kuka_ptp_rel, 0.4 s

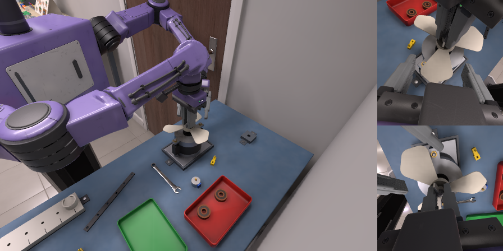R joints 92 -6 93 70 53 114 151, 463 132 135, 0 0 -100, 93 -38 0, 15. L joints 137 79 29 122 -30 -43 -55, 452 191 119, 22 -77 -60, -96 -28 0, 84. Torso joints 713. Base. Camera 646 -289 544, -29 67 -68, 91 41 1

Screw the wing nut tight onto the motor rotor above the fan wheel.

R: PTP_REL {A1 0.19, A2 -0.05, A3 -0.23, A4 -0.10, A5 0.39, A6 -0.23, A7 -2.35}
R: GRIP(48.6)
L: PTP_REL {A1 -0.12, A2 -0.03, A3 0.02, A4 -0.05, A5 0.07, A6 0.04, A7 -0.15}
L: GRIP(47.7)
